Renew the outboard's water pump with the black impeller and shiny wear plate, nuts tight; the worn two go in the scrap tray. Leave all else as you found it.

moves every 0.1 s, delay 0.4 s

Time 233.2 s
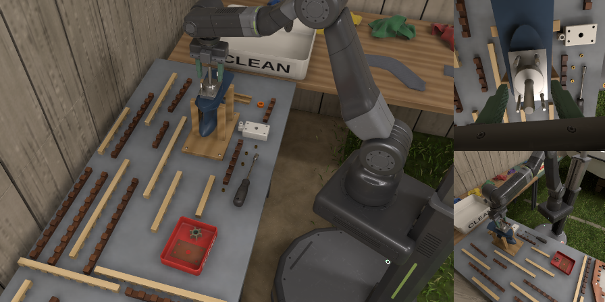C548 R490708522500600500597500474057e559614469

R544507499500470500500
R545523499500468500500
R543534500500467500500
R541539499500467500500
R538543499500467500500
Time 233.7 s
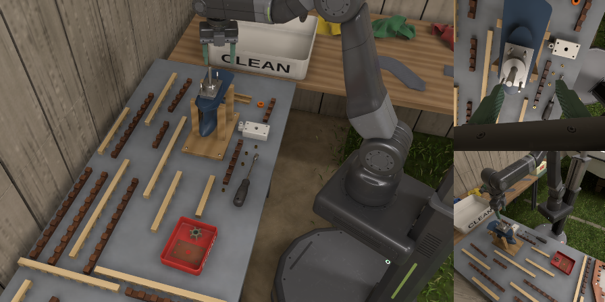C548 R502697522500600500599500517069e571607465

R533546499500466500500
R524551499500465500500
R515554499501467499500
R508555499501474499500
R504554499500483500500
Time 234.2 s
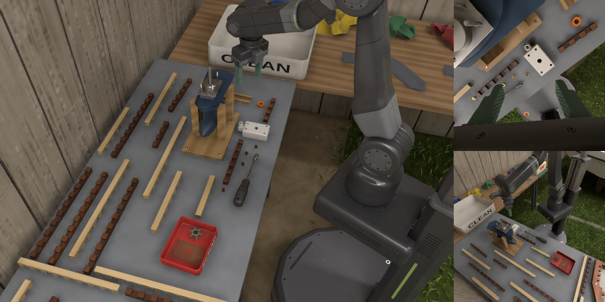C548 R525718522499600500569501572069e576606467

R502546500500491500500
R501536500
R501528499
R501522499500500501500
R500516499
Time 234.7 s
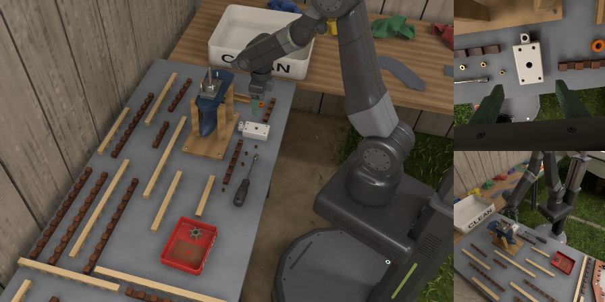C548 R531745521500600500529500596069e565614476

R500510499
R501504500
R501501500
hold
hold
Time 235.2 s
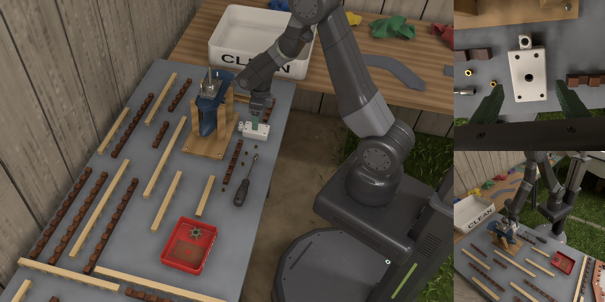C548 R531761521500600500526500596069e555622483

hold
hold
hold
R500499499
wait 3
R500500500
R499501500
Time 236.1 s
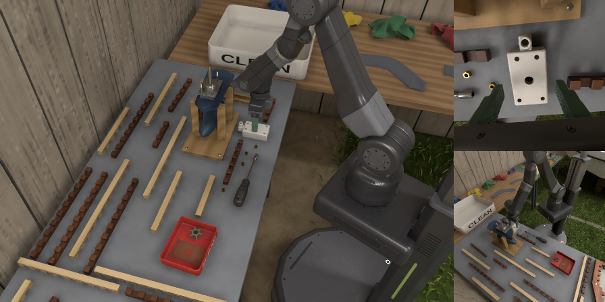C548 R531762521500600500527500596069e555622484

R499509500
R500517499
R501518499
R501513499
R501509500
R501506500
R501504499
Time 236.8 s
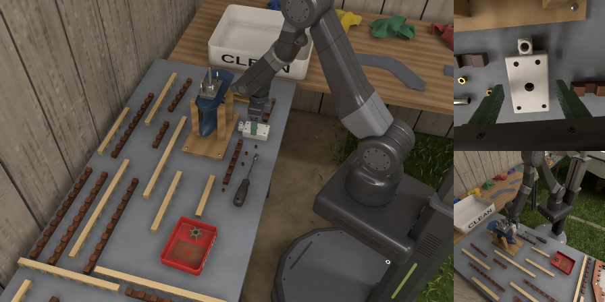C548 R530768522500600500527500596069e551627486

R501503499
hold
R500500500
R500499500500499500460
R501499499500499500460
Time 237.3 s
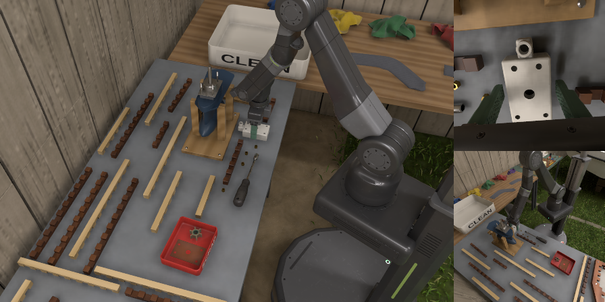C548 R530772521500600500527500596069e549629488

R501499499500500500460
R501500500500500500460
R500500500501500500490
R500500499500500500490
R500500499500500500490
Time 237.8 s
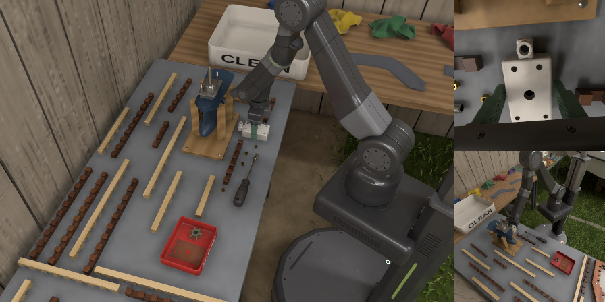C548 R530772521500600500526500597056e549629488

R501500500
hold
hold
hold
hold
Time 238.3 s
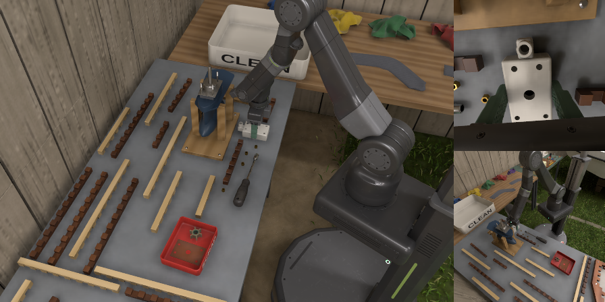C548 R530772521500600500526500597056e549629488

R501498500
R501497500
R500495499
R500493499
R501490499
R501485500
R500479500500501500500
R500472499
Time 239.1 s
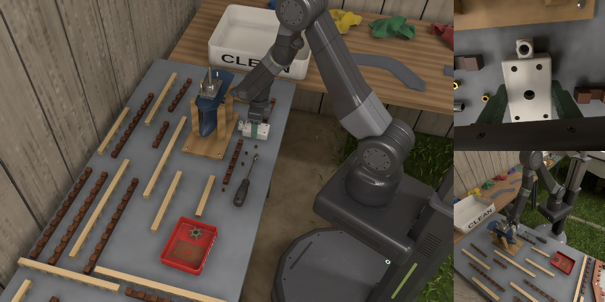C548 R530770521500600500526500597056e550628487

R500459499500501500500
R501448500500502500500
R501442500500502500500
R500441500500502500500
R499440500500502500500
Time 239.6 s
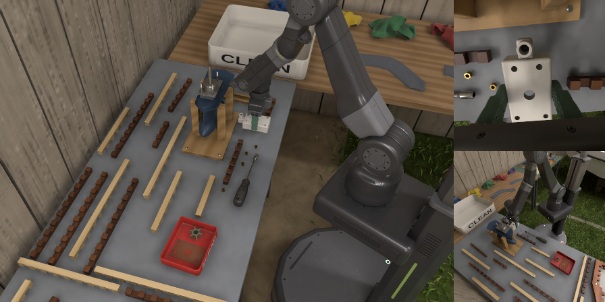C548 R530759521500600500527500596056e555622483

R497440499500504500500
R489443499500515500500
R479446500500527500500
R470449501500536500500
R464453500500541500500
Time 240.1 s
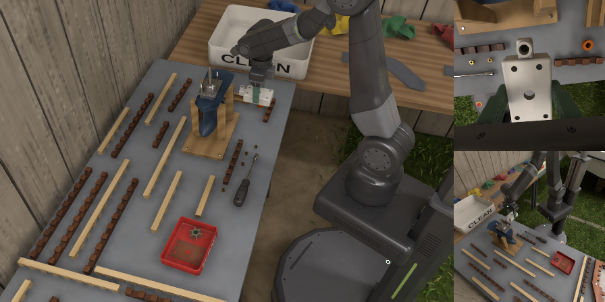C548 R529724522500600500532500595056e576606467

R459457500500543500500
R456462501500543500500
R453470501500541501500
R454478500500539501500
R466491500500533501500
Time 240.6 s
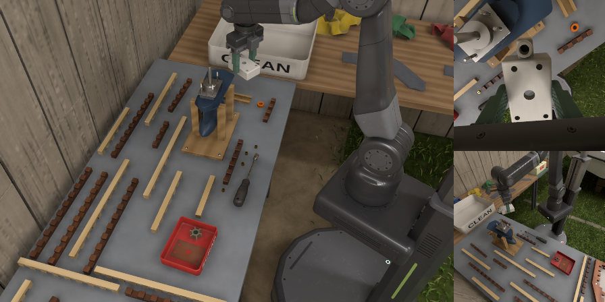C548 R512696522501600500585499553056e576605463

R480502500500526501500
R491509500500520501500
R496514499500516500500
R499513499500509500500
R500509500
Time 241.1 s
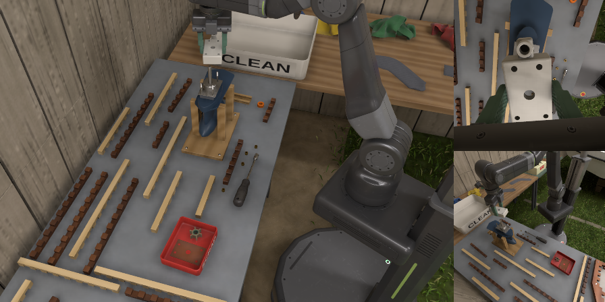C548 R492687522500600500600500493056e565610466

hold
hold
hold
hold
R502511499
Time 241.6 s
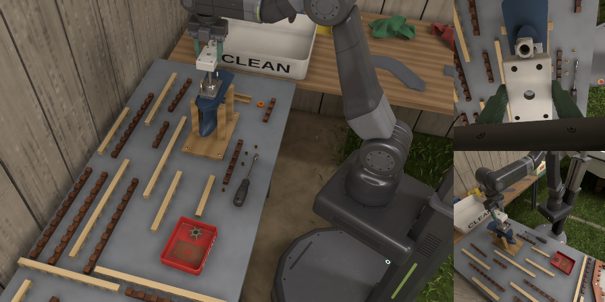C548 R490693522500600500597500474056e561612467

R502522499
R501521500
R500515500
R501514499
R501515499
R501514500
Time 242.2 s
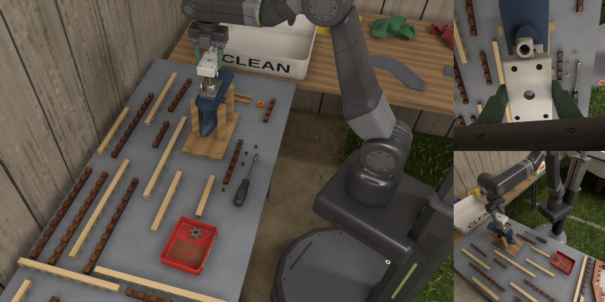C548 R490700522500600500597500474056e560613468

R501511500
R501505500
hold
R501499499
hold
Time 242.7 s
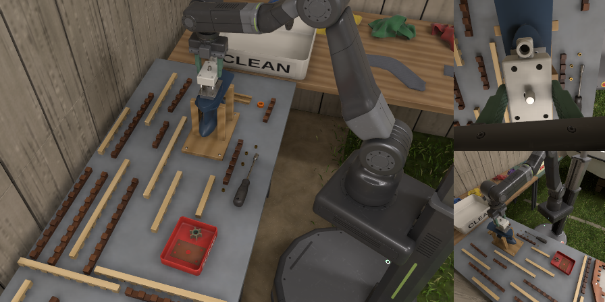C548 R490709522500600500597500474056e558615469

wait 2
R502505500
R502510500
R501511500
R500508500
R501504499
hold
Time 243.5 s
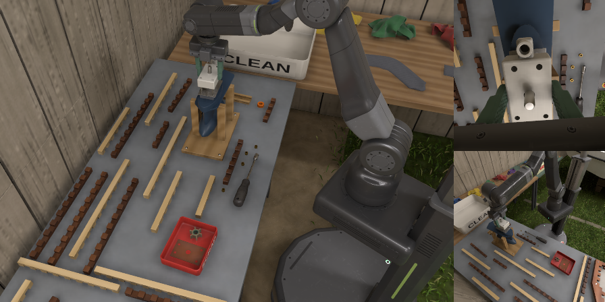C548 R490712522500600500597500474056e557616469

hold
R501499500
hold
hold
R501504500
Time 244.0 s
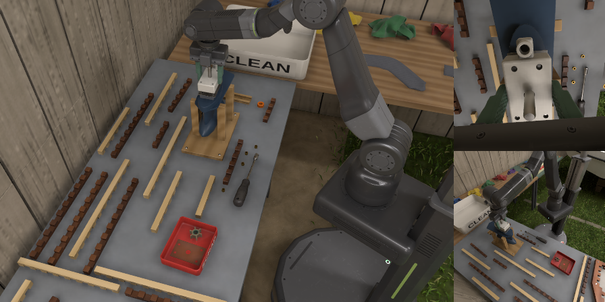C548 R490714522500600500597500474056e556616470

R501508499
R501507499
R501504500
hold
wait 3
R501500499500500500512
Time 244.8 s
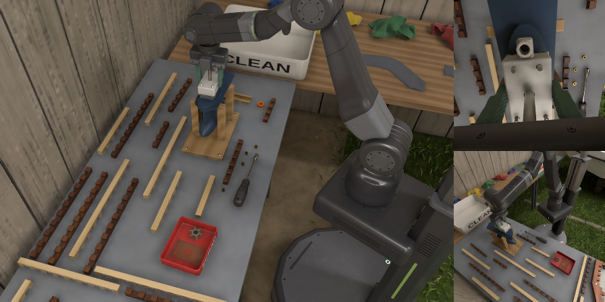C548 R490718522500600500597500474056e555617470

hold
hold
hold
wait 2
R501495500
R501491500
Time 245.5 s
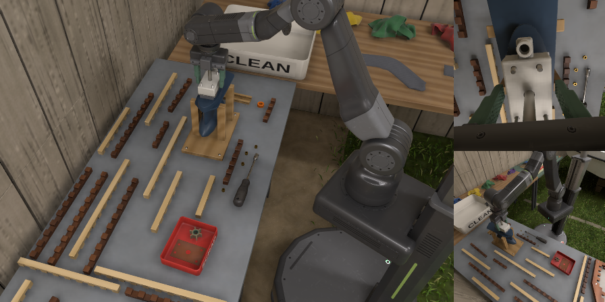C548 R490718522500600500597500474068e555617470

R501486500
R501482500
R501475499
R501470500500502500471
R503466501500509500500
R506467504500516500500
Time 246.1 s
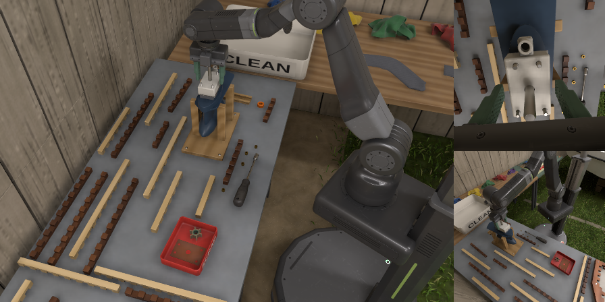C548 R490712522500600500597500474068e557616469

R516479512500521500500
R528492521500523500500
R538508529500526500500
R543519533500529500500
R544526534500531500500
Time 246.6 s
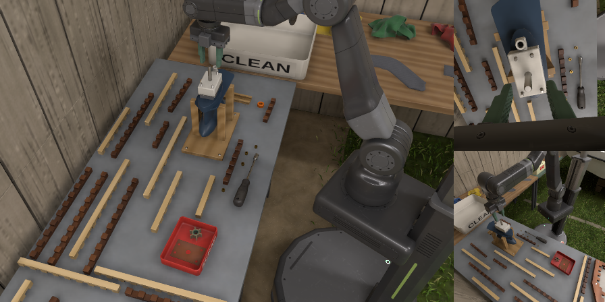C548 R492697523500600500591500458039e561613468

R544529534500531500500
R543531533501531500500
R541533531501531500500
R537539528500531500500
R532545524500532499500
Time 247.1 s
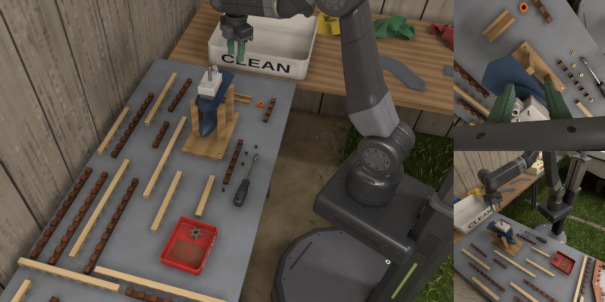C548 R515707542500600499551500414039e569612477

R524552518501532499500
R516557511501529500500
R509559505500519500500
R504558502500508500500
R502550500501502500500
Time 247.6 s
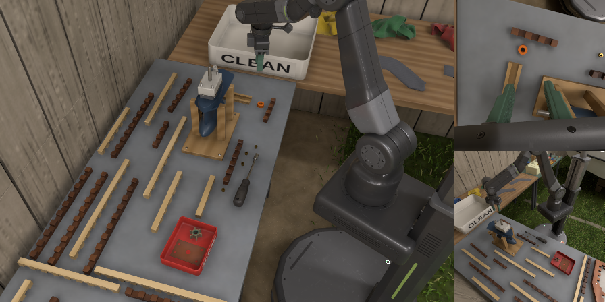C548 R534731557500600500491500400039e569618491

R501540499
R500530499
R500523499
R500516499
R500510499
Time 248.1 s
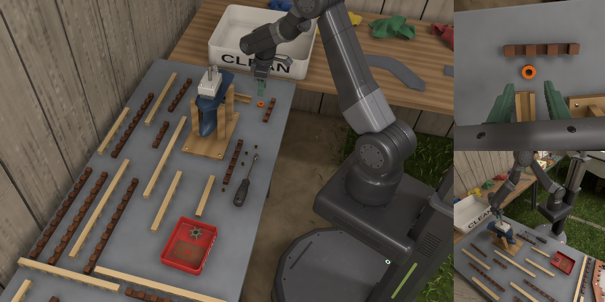C548 R537759559500600500473500404039e562630502

R500504499
hold
hold
R501499500
R501500501
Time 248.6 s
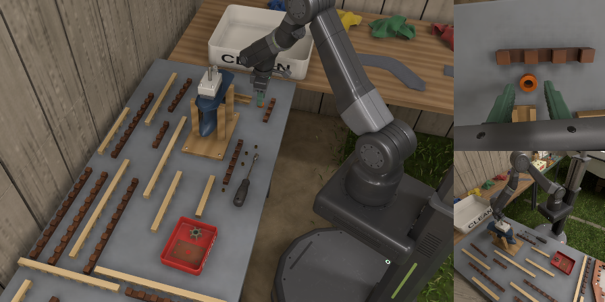C548 R536769559500600500474500404039e558637507

R500505501
R500509500
R500509499
R501507499
R501505499
R501503499
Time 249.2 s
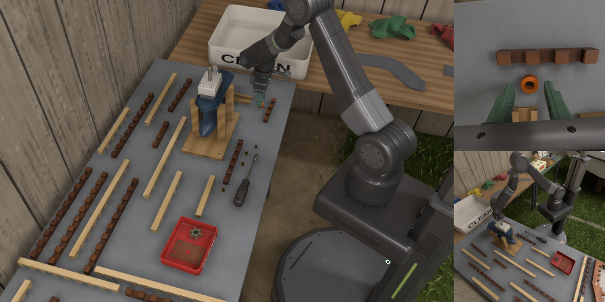C548 R536772560500600500474500404039e557639508

hold
hold
R500499499500500500481
hold
hold
